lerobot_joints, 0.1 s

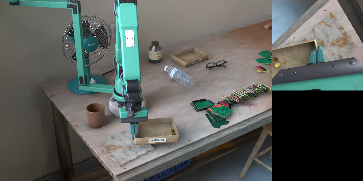R joints -19 6 145 17 0, 284 100 816, 19 7 -98, 34 -94 0, 2. Camera 1542 406 1805, -84 -20 -51, -22 97 -1
{"j1.pos": -19.5, "j2.pos": 6.3, "j3.pos": 144.8, "j4.pos": 17.0, "j5.pos": -0.4, "grip.pos": 2}

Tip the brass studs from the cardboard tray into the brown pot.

{"j1.pos": -13.2, "j2.pos": 0.1, "j3.pos": 138.9, "j4.pos": 37.3, "j5.pos": -4.2, "grip.pos": 0}
